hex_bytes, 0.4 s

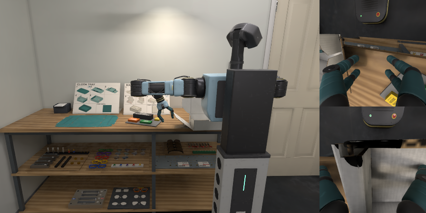R 468 516 1415, 0 100 1, -100 0 -7, 112, tips 19 -95 113, 19 94 113, -19 95 113, -19 -94 113. L 58 436 1385, 36 93 2, -93 36 -6, 59, tips 18 38 131, 19 -37 131, -19 -38 131, -19 38 131. Base. Camera 514, 0 25 97, 100 -1 0

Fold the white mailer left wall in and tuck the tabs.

8008008008008008000008008008008008008008008008008008008008104B7822B837FF80977A800800800800800800800800800800800800800800800
